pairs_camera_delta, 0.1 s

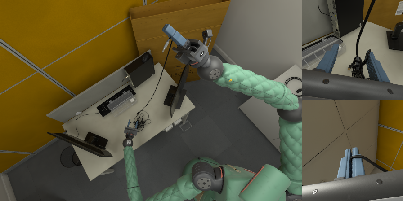R 48 -203 521, -74 -44 -51, -37 -36 85, 3. L -159 188 1633, 16 -82 55, 96 25 8, 55. Camera 1830, -8 -32 -94

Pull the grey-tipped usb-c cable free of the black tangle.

R: position x=+2 y=+1 z=-1 rotation rx=+0.0 ry=+0.0 rz=+0.0 grip=-3 | L: position x=+0 y=+0 z=+0
